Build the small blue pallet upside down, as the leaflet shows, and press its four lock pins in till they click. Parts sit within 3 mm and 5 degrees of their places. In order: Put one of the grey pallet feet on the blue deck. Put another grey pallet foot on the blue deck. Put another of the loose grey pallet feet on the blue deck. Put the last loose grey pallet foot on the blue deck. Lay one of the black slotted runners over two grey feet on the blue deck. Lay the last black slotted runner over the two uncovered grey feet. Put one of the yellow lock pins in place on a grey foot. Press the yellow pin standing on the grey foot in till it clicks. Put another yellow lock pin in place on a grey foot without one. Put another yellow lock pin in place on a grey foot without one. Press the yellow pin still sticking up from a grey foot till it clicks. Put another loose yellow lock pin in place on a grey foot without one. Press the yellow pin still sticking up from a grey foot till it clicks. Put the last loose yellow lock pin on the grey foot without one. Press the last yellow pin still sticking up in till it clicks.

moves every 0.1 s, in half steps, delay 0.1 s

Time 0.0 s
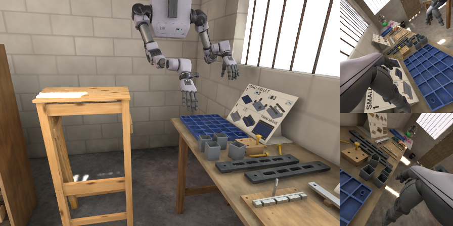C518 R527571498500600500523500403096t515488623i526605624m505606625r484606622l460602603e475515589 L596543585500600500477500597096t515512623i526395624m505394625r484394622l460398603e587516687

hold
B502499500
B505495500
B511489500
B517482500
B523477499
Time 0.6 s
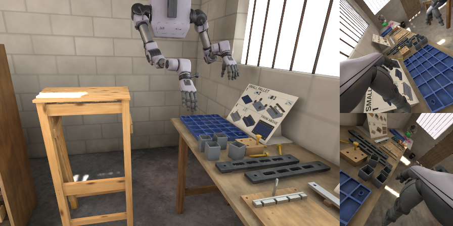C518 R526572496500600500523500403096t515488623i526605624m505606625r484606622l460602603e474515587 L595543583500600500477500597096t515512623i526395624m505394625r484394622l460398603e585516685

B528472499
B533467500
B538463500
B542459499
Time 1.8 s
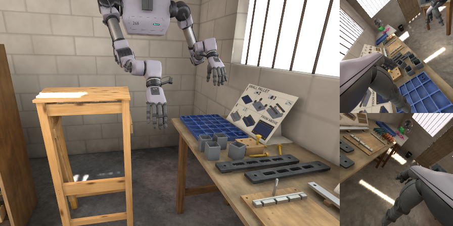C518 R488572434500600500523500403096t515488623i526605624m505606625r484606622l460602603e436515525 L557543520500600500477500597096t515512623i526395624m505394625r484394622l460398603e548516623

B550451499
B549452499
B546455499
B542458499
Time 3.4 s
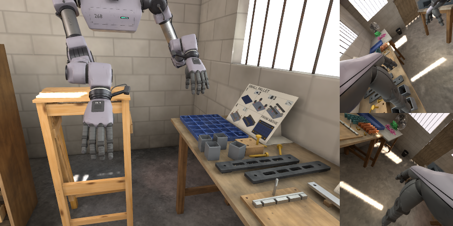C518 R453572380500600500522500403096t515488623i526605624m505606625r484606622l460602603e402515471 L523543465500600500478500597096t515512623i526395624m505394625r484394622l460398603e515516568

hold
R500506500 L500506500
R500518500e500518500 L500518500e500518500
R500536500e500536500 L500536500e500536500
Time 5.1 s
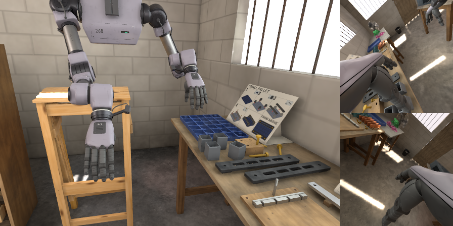C518 R453588379500600500522500403096t515488623i526605624m505606625r484606622l460602603e402532471 L523560465500600500478500597096t515512623i526395624m505394625r484394622l460398603e515533568

R483504488492510497500
R471504479485514496500
R463504474479520494500
R456502471475522493500
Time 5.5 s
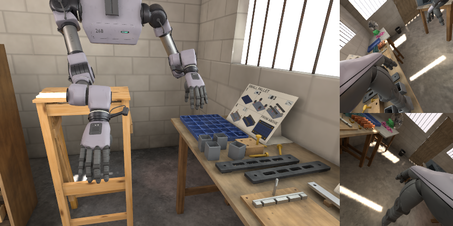C518 R450588377502600494516494401096t515488623i526605624m505606625r484606622l460602603e400533472 L523560465500600500478500597096t515512623i526395624m505394625r484394622l460398603e515533568

R448500468469524489500
R444494466464524486500
R440488469460522482500
R439480473454518481500
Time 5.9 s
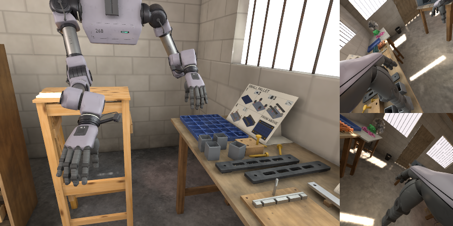C518 R440588369507596473498473404096t515488623i526605624m505606625r484606622l460602603e396537477 L523560465500600500478500597096t515512623i526395624m505394625r484394622l460398603e515533568

R439470479449512480500
R444458482448504482500
R450442484446494486500
R460432488449484492500
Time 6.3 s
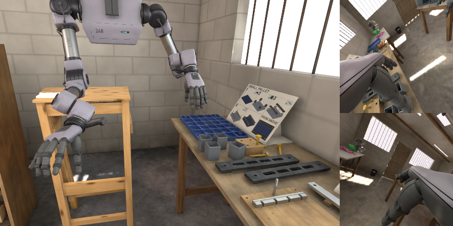C518 R428581363516579441484443419096t515488623i526605624m505606625r484606622l460602603e388541484 L523560465500600500478500597096t515512623i526395624m505394625r484394622l460398603e515532568

R470428497451476497500
R478434504458472505500
R487442510469468510500e478506517
R492450517475464513500e478506515
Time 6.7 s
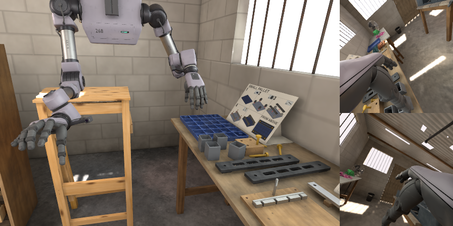C518 R422567361528556422493420440096t515488623i526605624m505606625r484606622l460602603e381544489 L523560465500600500478500597096t515512623i526395624m505394625r484394622l460398603e515532568

R491464523486464516500
R487480530494464521500
R483492530503468524500
R475504531511474527500
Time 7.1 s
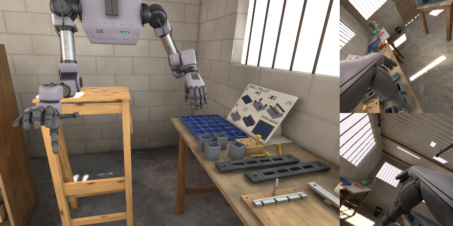C518 R421559366542551425517414451096t515488623i526605624m505606625r484606622l460602603e377545492 L523560465500600500478500597096t515512623i526395624m505394625r484394622l460398603e515533568

R465512532520480530500
R455516529523486530500
R445518526525494529500
R438518525527502529500
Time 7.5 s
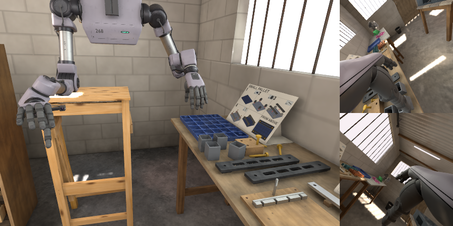C518 R414561373541568439542426447096t515488623i526605624m505606625r484606622l460602603e371546494 L523560465500600500478500597096t515512623i526395624m505394625r484394622l460398603e515533568

R434514524527510529500
R428510522527516527500
R428506522525520523500
R430500520521522522500
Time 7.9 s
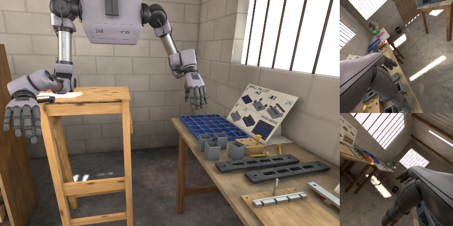C518 R399565379523585453551448432096t515488623i526605624m505606625r484606622l460602603e367546497 L523560465500600500478500597096t515512623i526395624m505394625r484394622l460398603e515533568

R436496517516524520500
R441492515514524517500
R449492514512522513500
R459492511507518511500
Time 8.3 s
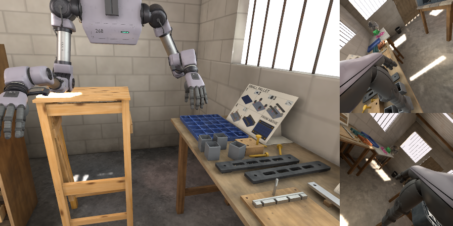C518 R385565383504592462545464418096t515488623i526605624m505606625r484606622l460602603e364546499 L523560465500600500478500597096t515512623i526395624m505394625r484394622l460398603e515533568

R469494510505514509500
R479494506503510506500
R488496503
hold
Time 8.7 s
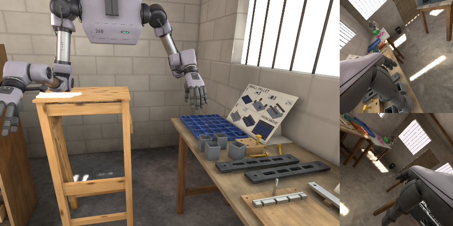C518 R378563385495594466538470412096t515488623i526605624m505606625r484606622l460602603e363546499 L523560465500600500478500597096t515512623i526395624m505394625r484394622l460398603e515533568

R500500500500500502500
hold
hold
hold
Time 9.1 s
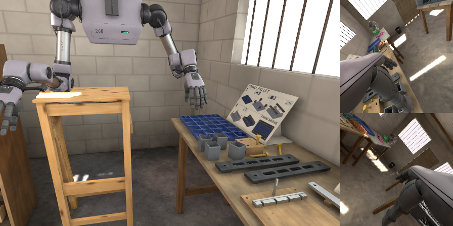C518 R377563385494594466537471412096t515488623i526605624m505606625r484606622l460602603e363546499 L523560465500600500478500597096t515512623i526395624m505394625r484394622l460398603e515533568

Lr500505501
Lr502528499l503515506
Lr505560477l510546501
Lr504559452l513563477
Lr502535451l509548453
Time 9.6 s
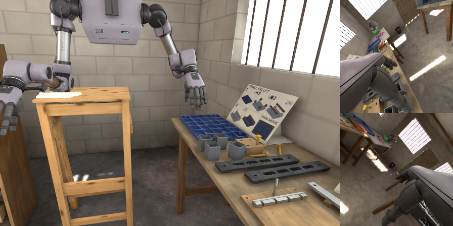C518 R377563385494594466537471412096t515488623i526605624m505606625r484606622l460602603e363546499 L523560465500600500478500597096t515512623i526395624m505394625r487424620l464415609e515533568

Lr500509466
Lr500501487
Lr500501494l500500494
R500488500496500498500 L506504497500494500500t500498501i500502501m500503500l500499496
